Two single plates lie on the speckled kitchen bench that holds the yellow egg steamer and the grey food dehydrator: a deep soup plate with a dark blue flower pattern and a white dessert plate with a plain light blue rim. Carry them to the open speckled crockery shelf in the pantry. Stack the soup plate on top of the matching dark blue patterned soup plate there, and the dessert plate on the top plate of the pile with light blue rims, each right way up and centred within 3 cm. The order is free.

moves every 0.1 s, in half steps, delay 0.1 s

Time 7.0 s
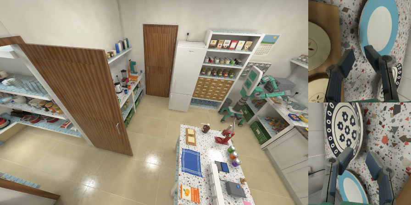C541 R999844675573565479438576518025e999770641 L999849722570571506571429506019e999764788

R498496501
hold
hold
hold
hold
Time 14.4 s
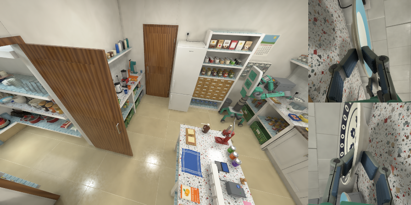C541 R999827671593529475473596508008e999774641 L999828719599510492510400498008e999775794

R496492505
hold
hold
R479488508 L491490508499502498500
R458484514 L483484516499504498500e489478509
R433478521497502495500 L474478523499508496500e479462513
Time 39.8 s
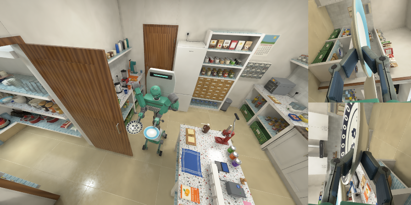C541 R451767447469525408508597524008e442681533 L504767429469504405499400497008e559688480

B572511512
B571511512
B570511512
B567510511
B565509511
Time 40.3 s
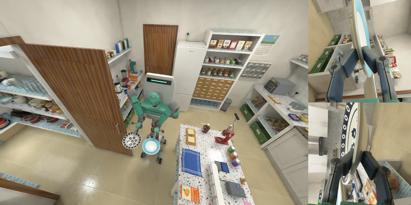C541 R450767405473525407507597524008e437681491 L504767390473504404499400496008e556688443

B563509511
B560509510
B556508509
B552508509
B548507508
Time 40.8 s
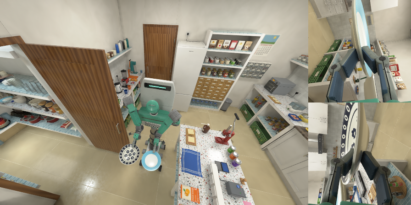C541 R450767370477525406506597525008e433681456 L504767357477504403499400496008e554688413

B543506507
B538505507
B532505506
B527504504
B521503503
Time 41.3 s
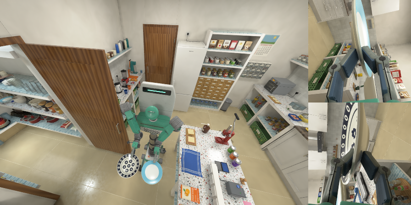C541 R450767349479525406505597525008e432681435 L505767337479504402499400496008e554688394

B516502503
B510501502
hold
B503500497
B507500491
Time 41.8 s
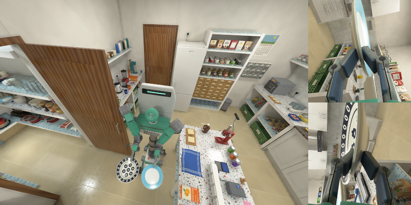C541 R450767344479525405505597525008e432681429 L505767332479504402499400496008e553688389

B514500483
B519500477
B525500470
B531499464
B536498458
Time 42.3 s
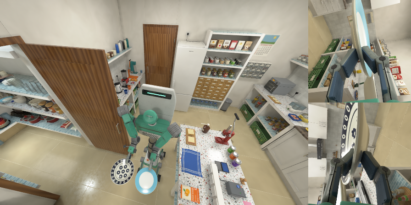C541 R437767338470525408507597524008e427681425 L491767321470504405499400497008e544688373

B540498453
B545498447
B549497442
B554496436
B557496432
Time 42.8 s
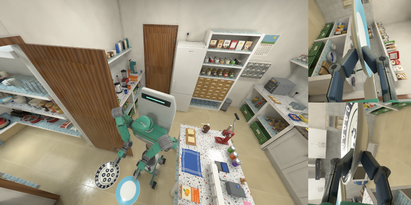C541 R406767330452525416512597522008e414681417 L455767302451504413498400497008e517688342

B560496429
L496496505 B562496426
B565495422
B567495420
R498496506 B569495419
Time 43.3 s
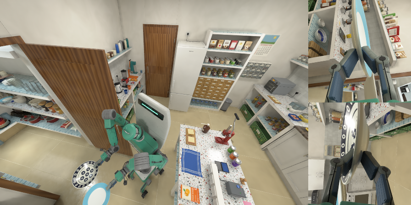C541 R362767331430525434518597518008e394681412 L401767290428504431497400497008e472688310

B569495418
B570494417
B571494416
B570494417
B569494418
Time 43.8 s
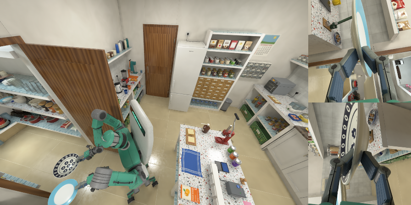C541 R316767345412525459523597511008e372681412 L340767294410504457497400498008e414688291

B567495420
B566495422
B564495424
B560496428
B557497432
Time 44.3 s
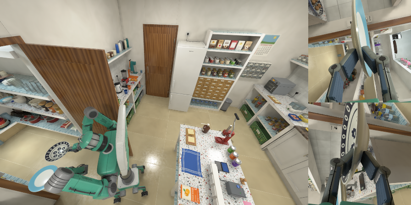C541 R279768371404525486525597504008e353681419 L287767316401504486496400500008e357688291

B555497435
B551497440
B546497445
B542497450
B537498456
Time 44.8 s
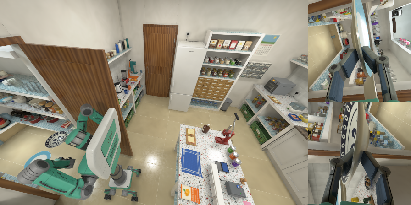C541 R257767398404525508525597498008e339681427 L252767342400504508496400500008e315688302

B532499462
B527499468
B521500474
B516500481
B510500488
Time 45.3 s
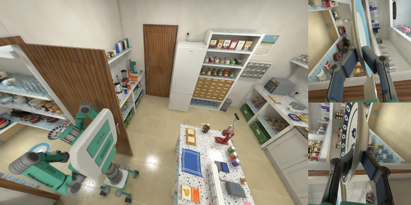C541 R248767413405525519525597495008e334681433 L237767358402504519496400501008e295688310

B505500495
hold
hold
hold
hold
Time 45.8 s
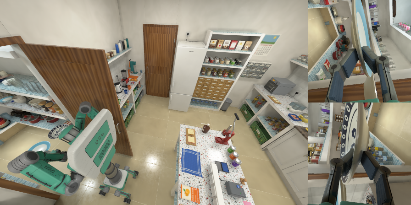C541 R248767414405525520525597495008e333681433 L237767359402504520496400501008e293688311

hold
B501500500
B506499500
B514498500
B523498500
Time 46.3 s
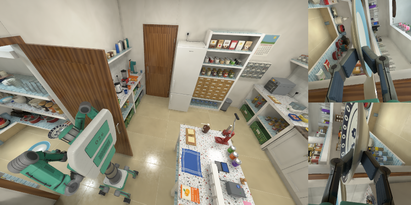C541 R246767415405525520524597495008e330681434 L235766360402503520497400501008e291688312

B530497500
B538496500
B545495500
B551494500
B555493500
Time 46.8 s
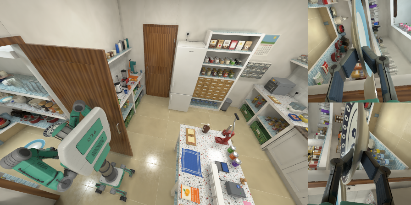C541 R225767422405525520525597495008e309681441 L213767367402504520496400501008e269688319

B560493500
B564493499
B567492499
B569492500
B570492500
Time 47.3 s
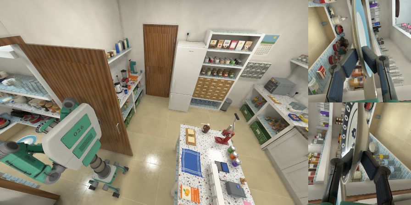C541 R191767434405525520525597495008e275681453 L179767379402504520496400501008e236688331

B569492500
B568492500
B566493500
B562493500
B558493500
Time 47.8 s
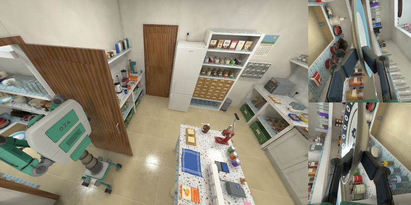C541 R155767446405525520525597495008e241681464 L144767391402504520496400501008e201688343

B553494500
B548495500
B541495500
B534496500
B526497500
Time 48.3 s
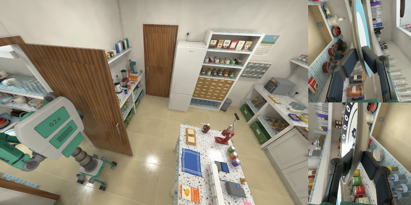C541 R131768454405525520525597495008e217681472 L120767399402504520496400501008e177688351

B519498499
B511498500
B505499500
B505500500
B512500500
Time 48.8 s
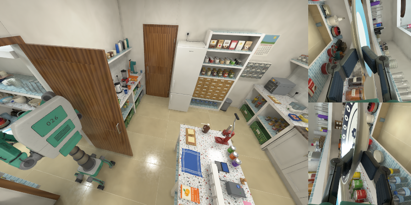C541 R126767456405525520524597495008e211681474 L115766401402504521497400501008e171688353

B521500500
B529500500
B537500500
B544499500
B549499500
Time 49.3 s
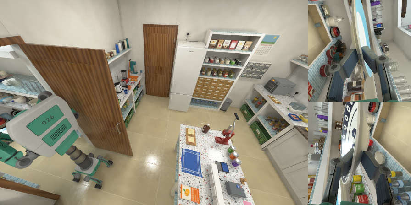C541 R109767459405525520525597495008e194681478 L097767405402504521496400501008e154688357

B554499500
B559500501
B563500501
B566499500
B569499500
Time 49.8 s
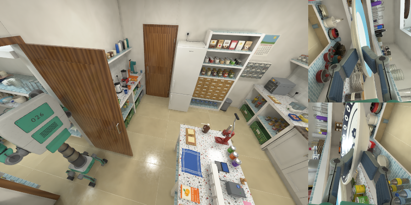C541 R077767467405525520525597495008e161681486 L065767412402504520496400501008e122688364

B570499500
B571499500
B570499500
B569499501
B566500501
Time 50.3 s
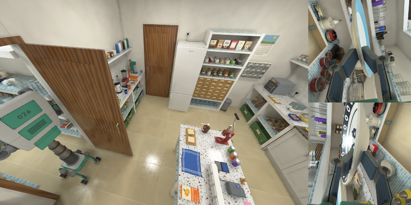C541 R039767475405525520525597495008e124681494 L027767420402504520496400501008e084688372

B563500500
B559499500
B554499500
B549499500
B543500500
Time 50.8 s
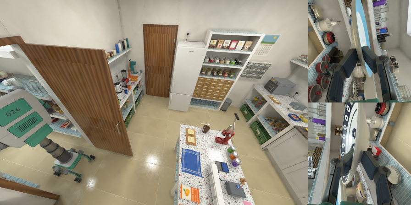C541 R008767482405525520525597495008e093681501 L000767427402504520496400501008e053688379

B536500500
B528500500
B521499500
B513500500
B506500500
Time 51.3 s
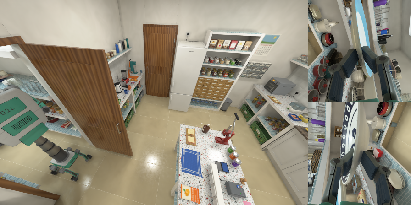C541 R000767485405525520525597495008e079681504 L000767430402504520496400501008e039688382

hold
hold
hold
hold
hold
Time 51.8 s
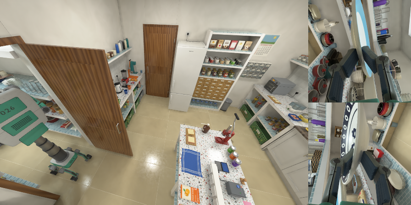C541 R000767485405525520525597495008e079681504 L000767430402504520496400501008e039688382

hold
hold
hold
B505500500
B515500500
